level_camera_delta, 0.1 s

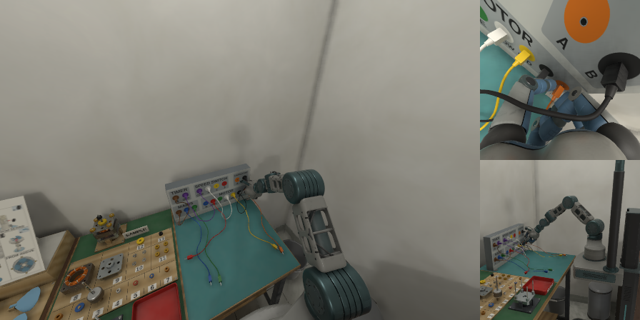R 47 679 764, -31 71 63, 90 0 44, 22, tips 0 -22 158, -23 0 94, 0 19 157, 17 0 122. Base. Camera 762, 0 51 86, 100 0 0

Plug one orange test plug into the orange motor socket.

R503504489500500500499t500500500i499500505m500500500r507500486 B500500500
